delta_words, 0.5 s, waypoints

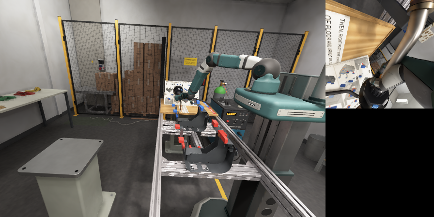R 184 344 1372, 11 0 99, -90 43 10, 10, tips 25 34 124, 22 51 124, 5 66 129. Base. Camera 517, 2 34 94, 100 -5 0

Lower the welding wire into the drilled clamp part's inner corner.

R down 22 tipaway 1 ccw 1 tipright 3 close 10t491512496i499496498m500486494 B500500500
